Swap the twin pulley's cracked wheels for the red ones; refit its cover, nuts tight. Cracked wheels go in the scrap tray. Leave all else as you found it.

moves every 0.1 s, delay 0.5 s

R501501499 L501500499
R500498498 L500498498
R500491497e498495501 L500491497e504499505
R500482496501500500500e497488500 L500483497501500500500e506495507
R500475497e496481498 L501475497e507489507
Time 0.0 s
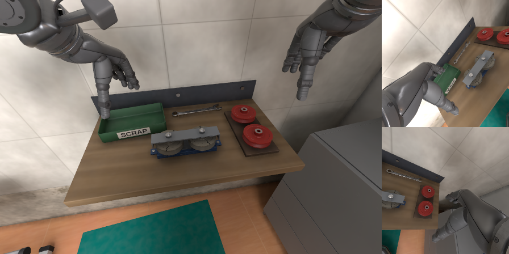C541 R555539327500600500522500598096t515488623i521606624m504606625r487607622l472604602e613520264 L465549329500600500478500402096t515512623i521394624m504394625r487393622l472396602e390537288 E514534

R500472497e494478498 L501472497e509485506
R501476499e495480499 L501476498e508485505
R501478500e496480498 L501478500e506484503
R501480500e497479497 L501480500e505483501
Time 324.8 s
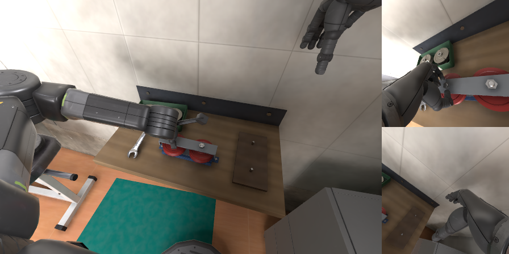C547 R567539336500600500523500597096t515488623i521606624m504606625r487607622l472604602e614525271 L486619344501600500529500404016t518475606i517432607m507456574r490460566l478461560e411555321 E514546

hold
L497501499
hold
Lt500495500i500504500
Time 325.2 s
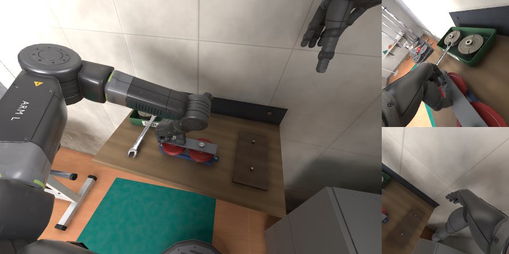C547 R567538335500600500523500597096t515488623i521606624m504606625r487607622l472604602e613524271 L486619342500600500591500458016t518475606i517432607m507456574r490460566l478461560e433544327 E514546

hold
Li501505500
Lt500498500i501505500
Li501505500
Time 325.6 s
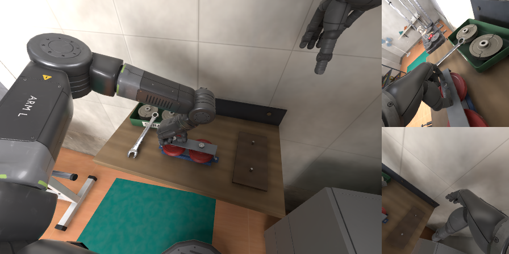C547 R567539336500600500523500597096t515488623i521606624m504606625r487607622l472604602e613525271 L486620343500600501597500476016t518475606i517432607m507456574r490460566l478461560e437541327 E514546

Lt500498500i500505500
Li500502500
Lt500499499i500501499
Lt500497498i501503498m500500497r500500498l500500498
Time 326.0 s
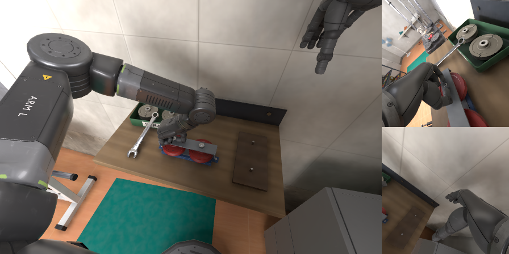C547 R567539336500600500523500597096t515488623i521606624m504606625r487607622l472604602e613525271 L486620343500600500597500476010t518470606i518436608m507456574r490460566l478461560e437541327 E514546

Lt500495497i501505497r500500497l501500497
L498501500500509500500m500500497
L497501501500531500500t500495498i501507497m500500497r500500497l501499497
L497501501500552500500m500500497r500500497
L497501501500562500500m500500497l500500498e480485494
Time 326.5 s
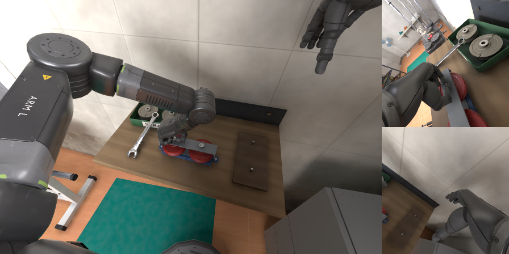C547 R567539336500600500523500597096t515488623i521606624m504606625r487607622l472604602e613525271 L486620343500600500597500476006t518469606i518440608m507456574r490460566l478461560e437541327 E514546

L497501501500564500500m500500497r500500497l500500498e474484491
L498501501500563500500
L498501501500564500500m500500497r500499497l500499498e454501484
L499501501500565499500
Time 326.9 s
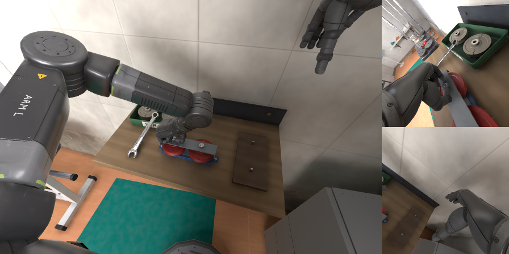C547 R567539336500600500523500597096t515488623i521606624m504606625r487607622l472604602e613525271 L486620343500600500588500452005t518468606i518440607m507456570r490460562l479460556e435540327 E514546

L499501501500563499500
L499501500500557500500m500499498r499499499l500499498e480490485
L499502499500553500500
L499501499500542499500
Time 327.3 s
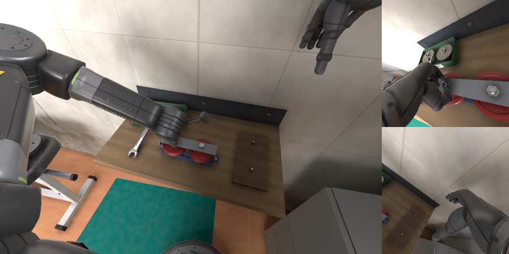C547 R567539336500600500523500597096t515488623i521606624m504606625r487607622l472604602e614525271 L486620343500600500521500402005t518468606i518440608m507456566r491460559l479460554e420536322 E514546

L499501500499530499500r500499499e517473503
L498501500499520500500
L497500501499518500500e524477507
L497500501500517500500e515490506
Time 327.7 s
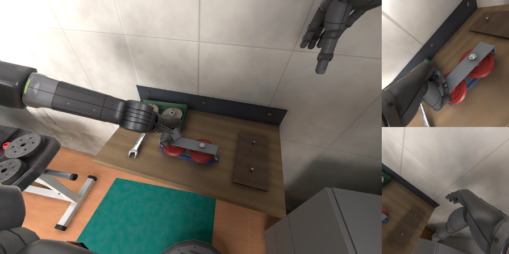C547 R567539336500600500523500597096t515488623i521606624m504606625r487607622l472604602e614525271 L487620344499600500443499418005t518467606i518439608m507456564r490459557l478458552e400537312 E514546

L498501501500518500500e506508507
L499501500499518500500
L499501500498523500500e492538507
L499501499498530500500e496545509
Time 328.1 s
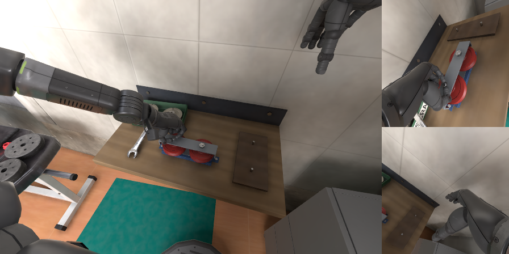C547 R567539336500600500523500597096t515488623i521606624m504606625r487607622l472604602e614525271 L487620344500600500415500448005t517467606i518439608m507455563r490458556l478458551e402528310 E514546

Re511506490 L499501499499535500500e503545511
L499501499499539500500
L499501499499547500500
L499501498499556500500
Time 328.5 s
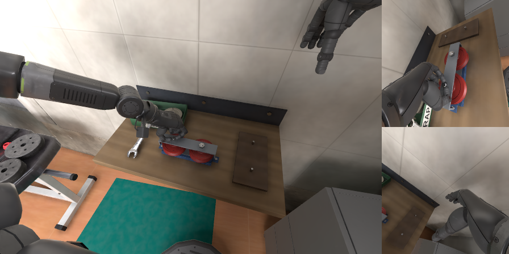C547 R567539336500600500523500597096t515488623i521606624m504606625r487607622l472604602e614525271 L487620344500600501404500470005t517467606i518439608m507455563r490458556l478458551e400531310 E514546

L499501498499562500500e554509531
L499501498499565500500
L499501497499565500500e565501527
L499501497499565500500e565497522
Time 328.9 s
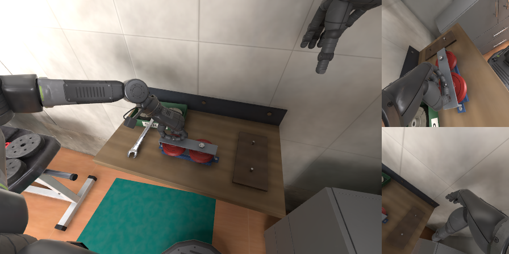C547 R567539336500600500523500597096t515488623i521606624m504606625r487607622l472604602e614525271 L487620344499600501402499518005t517467606i518439608m507455563r490458556l478458551e397549311 E514546

L498501497500565500500e562491517
L497501497500564500500
L497501497500564500500e547490507
L497501498500559500500
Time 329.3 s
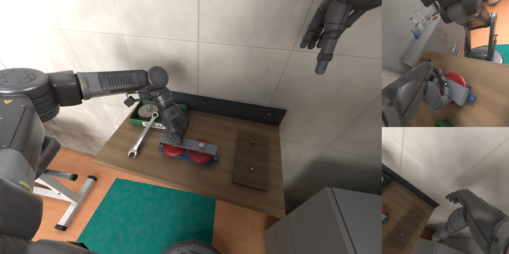C547 R567539336500600500523500597096t515488623i521606624m504606625r487607622l472604602e614525271 L487620344499600500447499585005t517467606i518439608m507455563r490458556l478458551e412554321 E514546

L497500498500538500500
L498500499500515500500
hold
hold
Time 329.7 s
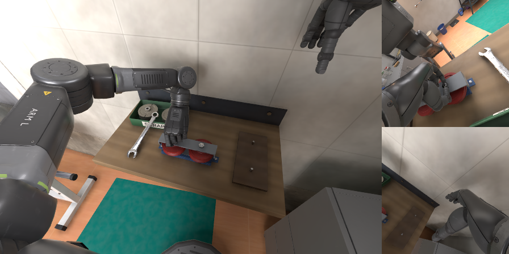C547 R567539335500600500523500597096t515488623i521606624m504606625r487607622l472604602e613525271 L487620343500600500531500595005t517468606i518440608m507455563r490458556l478458551e431553327 E514546

L498501500500499500500r500499500
Lt500498499i500503499
Lt500501500i500500501r500501500
L498500499500498499500i500499500r500501500
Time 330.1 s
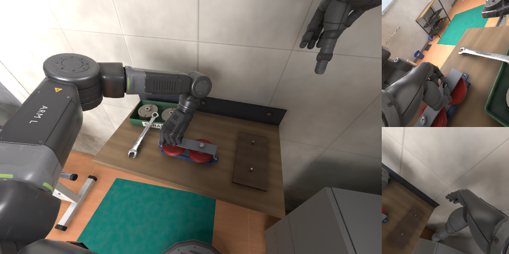C547 R566539336500600500523500597096t515488623i521606624m504606625r487607622l472604602e613525271 L487620343500600500569500572005t517468607i518440608m507455563r490458556l478458551e437551328 E514546

L498500499500497499500t500502500i500498499
L499499500500492500500t500503500i500497499
L499498500500485500500t500504500i500496500
L499498500500467500500t500506499i499494500m500501504r500502502l500501501e501501500
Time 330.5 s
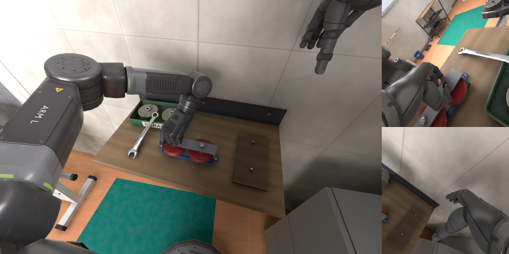C547 R567539336500600500523500597096t515488623i521606624m504606625r487607622l472604602e613525271 L487620343499600500569500572006t517468607i518440608m507455563r490457556l478458551e438551328 E514546

L499499500500450499500t500503500i499495500m500502507r500501506l501502505
L499500501500439500500t500501500m500502507r500501506l500502504e480504497
L499500501500438500500t500499500m500500506
L498500501500437500500m500499504r500500502l501502503e464499490
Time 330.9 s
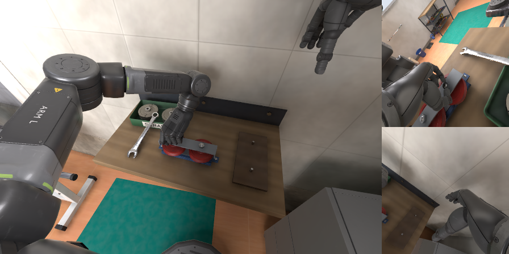C547 R567539336500600500523500597096t515488623i521606624m504606625r487607622l472604602e613525271 L487619343499600500564500577010t517471607i518438608m507455563r490458556l478458551e437551328 E514546

L498501500500437499500m500499503r500500502
L499500500501438499500r500500502e458492483
L499501500501438499500r500500502l500500502
L498500501501439499500r500500502e463485479
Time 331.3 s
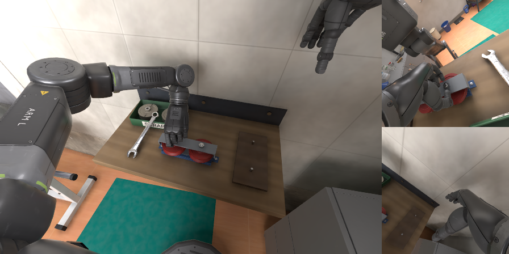C547 R567539336500600500523500597096t515488623i521606624m504606625r487607622l472604602e613525271 L487618343499600500503500600015t517475607i517432608m507458570r490460562l478460555e430552327 E514546

L497501500500442499500
L498500500500451498500l500499501
L499501499500461498500e493477492
L498501500501467499500
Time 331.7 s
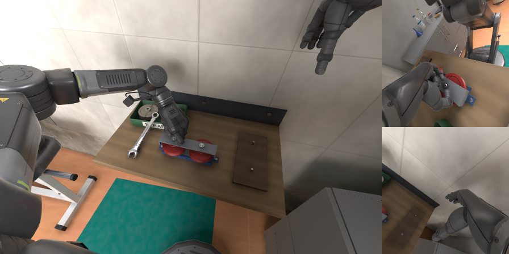C547 R567539336500600500523500597096t515488623i521606624m504606625r487607622l472604602e614525271 L487619344498600500427499568016t517475607i517432608m507456574r490460564l479462557e412553321 E514546

L497501500500469500500
L497499500500470500500e511476503
L498500499500472500500e507491504
L498500500500472500500e504507505
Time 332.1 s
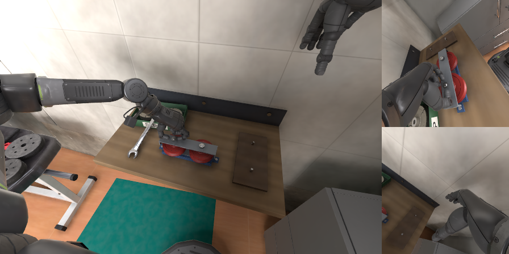C547 R567539336500600500523500597096t515488623i521606624m504606625r487607622l472604602e614525271 L487619344500600499400500502016t517474606i517432608m507456574r490460566l479462559e397548311 E514546

L498501501500472500500e504518507
Re512507489 L498501501500469500500e505526509
L497501501500461500500e512528513
L497500500501452500500
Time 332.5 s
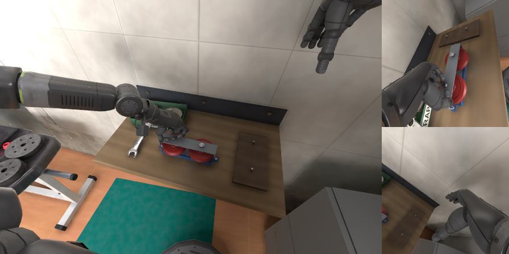C547 R567539336500600500523500597096t515488623i521606624m504606625r487607622l472604602e614525271 L487618344500600500408499461016t517474606i517432608m507456574r490460566l479461559e395540308 E514546

L498499500501445500500e540510531
L499500499501440500500
L499501499501437500500e567504540
L499501499501436500500
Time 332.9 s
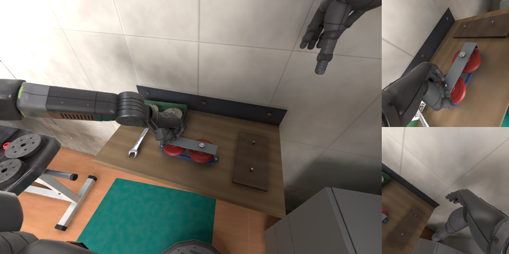C547 R567539336500600500523500597096t515488623i521606624m504606625r487607622l472604602e614525271 L487619344499600499430499429016t517474606i517432608m507456574r490460566l479461559e393546308 E514546

L499502498500437501500e574496531
L499504497499438501500e576478524
L499504498499438502500e575461517
Re512506489 L499503499500438501500e568462510
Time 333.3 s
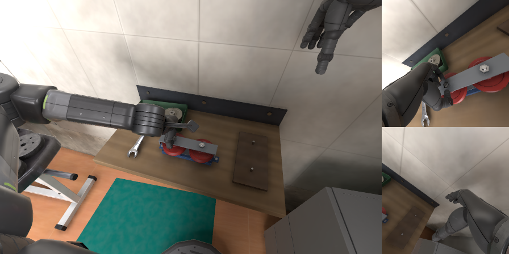C547 R567539336500600500523500597096t515488623i521606624m504606625r487607622l472604602e614525271 L486618344501600499498499400016t517474606i517432608m507456574r490460566l479461559e401553315 E514546

L499503499500455501500e549477505
L499500500500479501500
L497500500
hold
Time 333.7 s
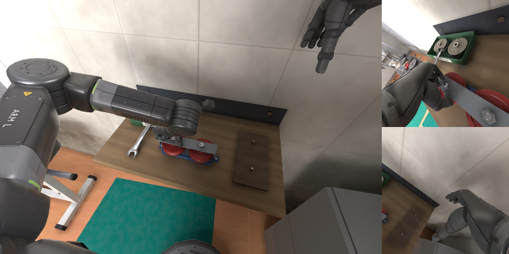C547 R567539336500600500523500597096t515488623i521606624m504606625r487607622l472604602e614525271 L486619343501600500573499432016t517474606i517432608m507456574r490460566l479461559e423552325 E514546

hold
Lt500495500i500505500
Li501505500
Li501505500
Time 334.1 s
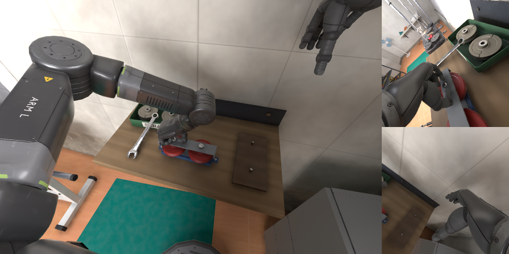C547 R567539336500600500523500597096t515488623i521606624m504606625r487607622l472604602e613525271 L486620343500600501597500476016t517474606i517432608m507456574r490460566l479461559e437543327 E514546

Lt500498500i501505500
Li500505500
Lt500498500i500505500
Lt500501499i500501499
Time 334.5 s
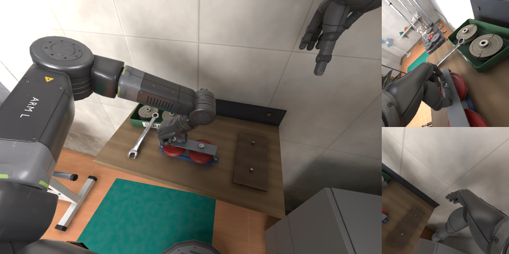C547 R567539336500600500523500597096t515488623i521606624m504606625r487607622l472604602e614525271 L486620343500600500597501476012t517472607i517434608m507456574r490460566l479461559e437543327 E514546

Lt500499498i500502498r500500499
Lt501496498i501505497m500500497r500500497l500500498
Lt501495498i501506497l501500497
L498501499500509499500m500500497r500500497
L498501500500531499500t500495498i501507497m500500497r500500497l501499497e503488498
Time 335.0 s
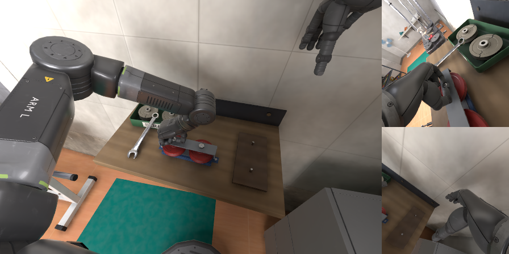C547 R567539336500600500523500597096t515488623i521606624m504606625r487607622l472604602e614525271 L486620343500600500597500476007t517470606i518440608m507456574r490460566l479461559e437543327 E514546

Re511507489 L497501501500552500500m500500497r500500497
L497501501500562500500m500500497r500500497l500500498
L497501501500564500500m500500497r500500497l500500498
L498502501500565500500
L498502501500565500500m500500497r500499498l500499498e454502484
L499502501500565500500
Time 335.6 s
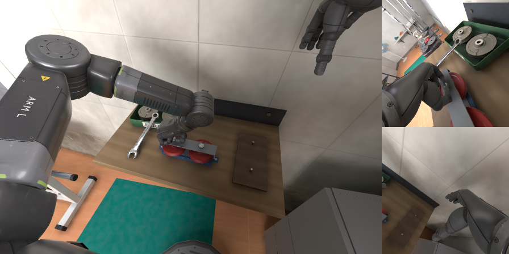C547 R567539336500600500523500597096t515488623i521606624m504606625r487607622l472604602e613525271 L486620343501600500592500460005t518468606i518440608m507456570r490460562l479461556e435540327 E514546

L499502500500562499500
L499502500500558499500m500499498r499499499l500499499e478491484
L499502499500553499500
L499501499500541500500
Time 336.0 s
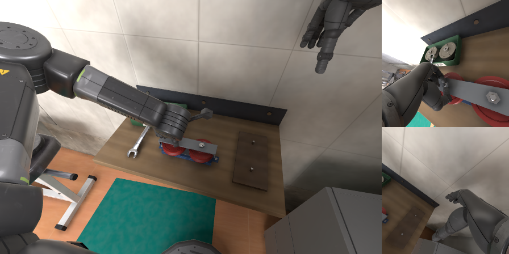C547 R567538336500600500523500597096t515488623i521606624m504606625r487607622l472604602e614524271 L486619343500600500531500405005t518467606i518440608m507456566r491460559l479460553e419536322 E514546

L499501499500529500500r500499499l500499499
L499501499499521500500
L498501500499518500500e523477507
L497500502500517500500e517490507
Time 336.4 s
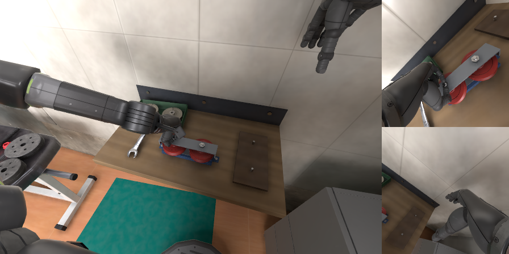C547 R567538336500600500523500597096t515488623i521606624m504606625r487607622l472604602e614524271 L487619344500600499449499414005t517467606i518439608m507456564r490459557l479459552e400537311 E514546

L498501501500517500500e503509506
L499501500499518500500
L499502499499523500500e493537507
L499502499499529500500e495544508
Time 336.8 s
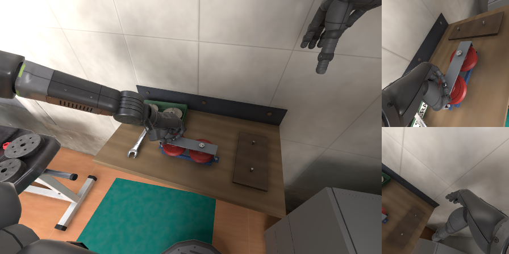C547 R567539336500600500523500597096t515488623i521606624m504606625r487607622l472604602e614524271 L487620344500600500416500445005t517467606i518439608m507455563r490458556l478458551e402528309 E514546

Re512507489 L499501499499534499500e503543511
L499501499500538500500e513536514
L499502499500546500500
L500502498500555500500
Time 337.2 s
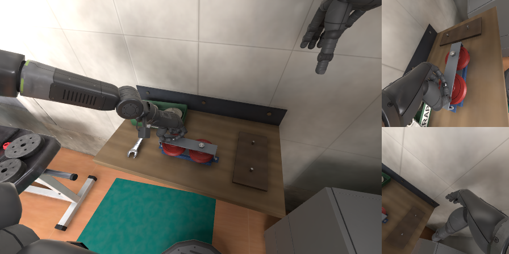C547 R567539336500600500523500597096t515488623i521606624m504606625r487607622l472604602e614524271 L487620344499600500406500466005t517467606i518439608m507455563r490458556l478458551e400532310 E514546

L500502498499562500500e553510531
L500502498500562500500
L499501498500543500500
L499501498500521500500
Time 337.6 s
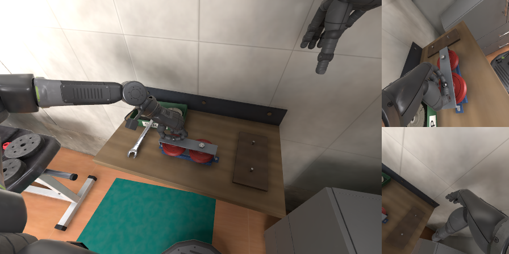C547 R567539336500600500523500597096t515488623i521606624m504606625r487607622l472604602e614524271 L487620344500600500400500509005t517467606i518439608m507455563r490458556l478458551e397550311 E514546

hold
hold
hold
L498502499t500497499i501505498
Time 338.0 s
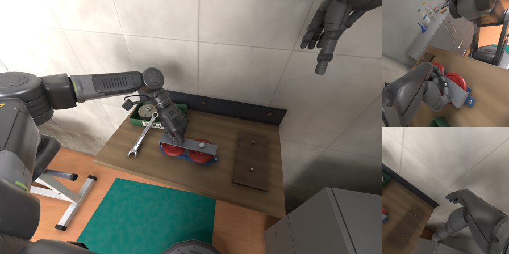C547 R567539336500600500523500597096t515488623i521606624m504606625r487607622l472604602e614524270 L487620344500600500435500576005t517467606i518439608m507455563r490458556l478458551e411556320 E514546

Lt500499500i500501500
Lt500501500i500499500
Lt500502500i500498500
Lt500503500i500497500
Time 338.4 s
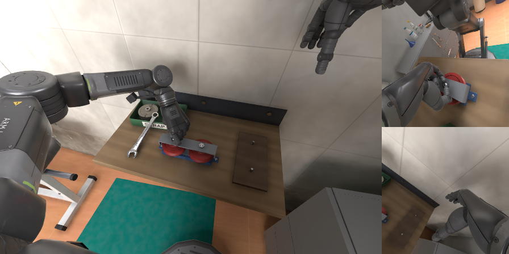C547 R567539335500600500523500597096t515488623i521606624m504606625r487607622l472604602e614524270 L488620343500600500450500587006t518468606i518440608m507455563r490458556l478458551e415557322 E514546

Lt500503500
Lt499505500i499494499m500501504r500502502l500501501
Lt499503500m500501506r500502506l501502505
Lm499500507l500502503
Li500499500m499500506l501502506
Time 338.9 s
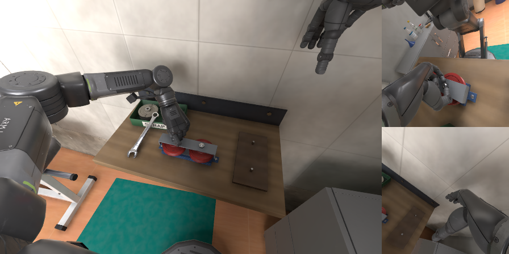C547 R567539336500600500523500597096t515488623i521606624m504606625r487607622l472604602e614524271 L487620343500600500450500587008t518470607i518438609m507455563r490458556l478458551e415557322 E514546

Lm500500505r500500502
Lm500500504r500500502l501501504
Lr500500502l500500502
Lr500500502
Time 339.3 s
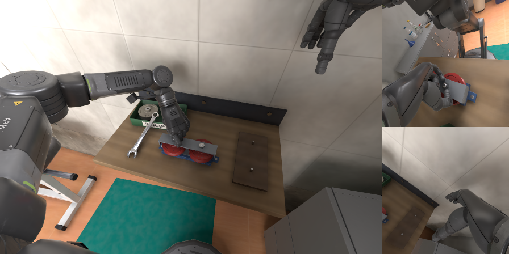C547 R567539336500600500523500597096t515488623i521606624m504606625r487607622l472604602e614524271 L487620343500600500450500586015t517474607i517432608m507456567r490460560l478460554e416557322 E514546

L499498499r500500502
L498492499r500500502e508491503
L495486501500498499500e503488501
L488484504500494499500
L478486508500488500500
